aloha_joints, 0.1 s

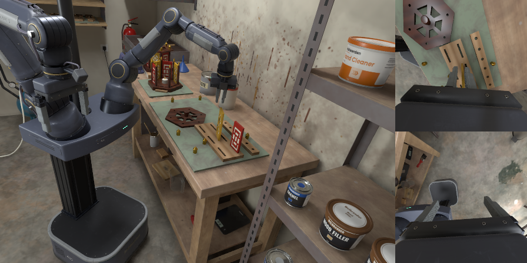R joints 9 -7 4 102 -20 84 -4, 330 -330 1187, 0 0 -100, 0 -100 0, 110. L joints 12 35 18 73 -38 82 128, 535 302 1080, -7 13 -99, 90 43 -1, 16. Torso joints 577. Base. Camera 897 -729 1546, -35 79 -51, 89 45 10
[0.211, 0.615, 0.320, 1.272, -0.661, 1.431, 2.239, 0.15, 0.160, -0.123, 0.061, 1.775, -0.343, 1.460, -0.065, 1.00, 0.577, 0.000, 0.000, 0.000]

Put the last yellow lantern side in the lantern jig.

[0.138, 0.691, 0.300, 1.183, -0.651, 1.456, 2.357, 0.27, 0.160, -0.124, 0.061, 1.776, -0.342, 1.460, -0.065, 1.00, 0.577, 0.000, 0.000, 0.000]
